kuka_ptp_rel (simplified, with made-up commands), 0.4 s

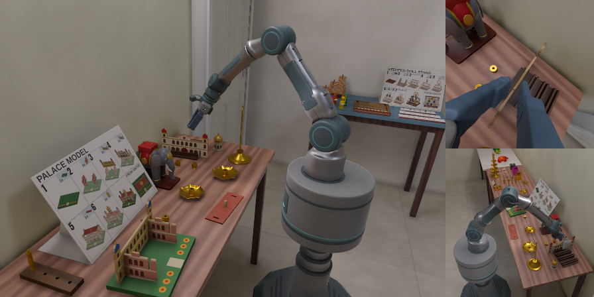R joints 29 35 98 44 32 100, 650 -243 168, 50 14 -86, 27 -96 0, 18. Torso joints 151. Base. Camera 222 1246 778, 16 -89 -43, -98 -19 3

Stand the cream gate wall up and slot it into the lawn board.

PTP_REL {A1 -3.95, A2 1.39, A3 -3.10, A4 -20.68, A5 -2.35, A6 34.48}
